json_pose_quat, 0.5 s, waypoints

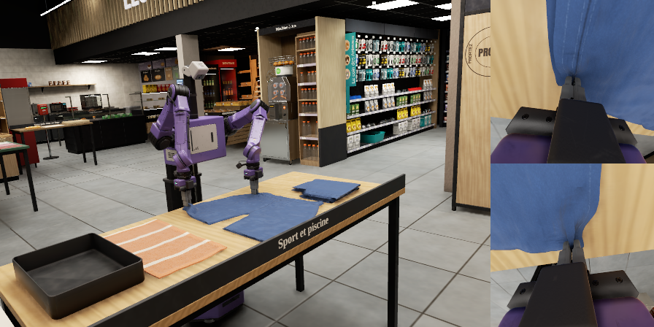R 378 -329 834, 0 0 -100, 0 -100 0, 7. L 489 17 821, 0 0 -100, 0 -100 0, 4. Base. Camera 1815 -1330 1361, -70 68 -20, 71 70 -7
{"right": {"position": [0.378, -0.329, 0.834], "rotation": [0.001, -1.000, 0.000, 0.000], "gripper": 0.007}, "left": {"position": [0.489, 0.017, 0.821], "rotation": [0.001, -1.000, 0.000, -0.002], "gripper": 0.004}, "base": [0.000, 0.000, 0.000]}

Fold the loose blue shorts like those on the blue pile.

{"right": {"position": [0.408, -0.329, 0.894], "rotation": [0.002, -1.000, 0.001, 0.001], "gripper": 0.004}, "left": {"position": [0.500, 0.017, 0.848], "rotation": [-0.004, -1.000, -0.004, 0.003], "gripper": 0.000}}
